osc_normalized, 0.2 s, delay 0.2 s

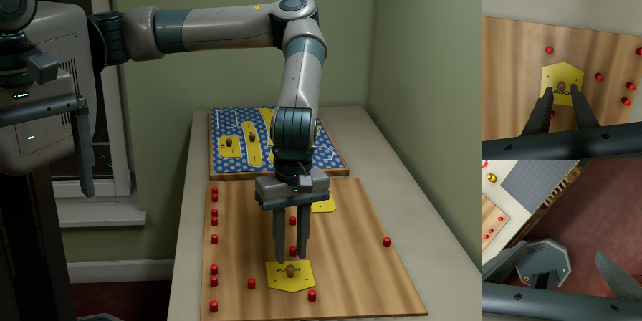R 433 -304 330, 0 0 -100, -38 -93 0, 128. L 610 102 65, 0 1 -100, -67 -74 0, 32. Base. Camera 982 -707 677, -46 78 -42, 86 50 -2

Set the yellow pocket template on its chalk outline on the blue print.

[0.000, 0.000, 0.000, 0.000, 0.000, 0.000, -1.00, 0.000, 0.005, 0.000, 0.000, 0.000, 0.000, 0.49, 0.000, 0.000, 0.000]
